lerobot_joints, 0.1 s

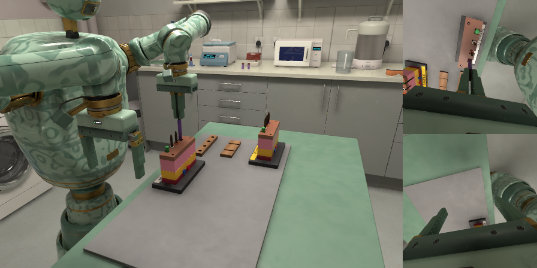R joints 123 62 -104 121 -112 110 -67, 411 -272 187, 0 0 -100, -100 0 0, 110. L joints 123 20 -101 110 141 -97 25, 401 39 197, 0 0 -100, -100 0 0, 6. Torso joints 303. Base. Camera 781 -664 468, -37 84 -39, 92 39 -3
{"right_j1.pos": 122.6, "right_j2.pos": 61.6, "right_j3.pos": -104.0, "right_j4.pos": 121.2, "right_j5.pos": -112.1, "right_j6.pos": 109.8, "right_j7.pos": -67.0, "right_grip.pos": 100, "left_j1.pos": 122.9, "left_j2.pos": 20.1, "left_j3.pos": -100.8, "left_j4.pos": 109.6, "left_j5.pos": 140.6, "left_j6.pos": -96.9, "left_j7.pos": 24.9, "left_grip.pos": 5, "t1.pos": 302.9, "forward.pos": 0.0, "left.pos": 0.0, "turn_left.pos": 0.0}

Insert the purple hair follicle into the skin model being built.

{"right_j1.pos": 122.6, "right_j2.pos": 61.6, "right_j3.pos": -104.0, "right_j4.pos": 121.2, "right_j5.pos": -112.1, "right_j6.pos": 109.8, "right_j7.pos": -67.0, "right_grip.pos": 100, "left_j1.pos": 121.3, "left_j2.pos": 20.0, "left_j3.pos": -101.5, "left_j4.pos": 110.6, "left_j5.pos": 137.4, "left_j6.pos": -95.5, "left_j7.pos": 25.5, "left_grip.pos": 0, "t1.pos": 302.9, "forward.pos": 0.0, "left.pos": 0.0, "turn_left.pos": 0.0}
